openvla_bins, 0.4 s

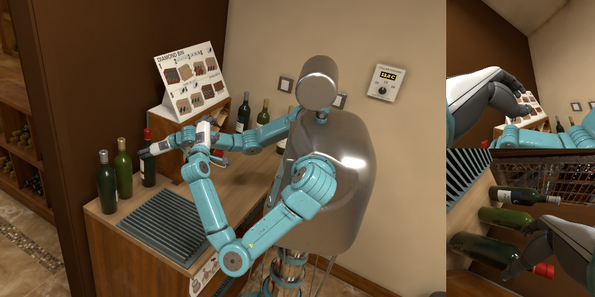R -310 20 1518, -46 17 87, -85 21 -49, 96, tips 15 -9 124, 21 102 125, 4 103 126. L -28 -69 1207, 36 -18 92, 27 96 8, 29, tips 15 -25 125, 21 -69 126, 4 -69 125. Base. Camera 1053, 10 -85 -52

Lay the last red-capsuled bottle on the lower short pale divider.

120 130 143 128 128 128 255 128 128 128 128 128 128 128 128 128 128 128 128 128 128 128 78 128 128 128 128 128 128 128 128 128 128 128 128
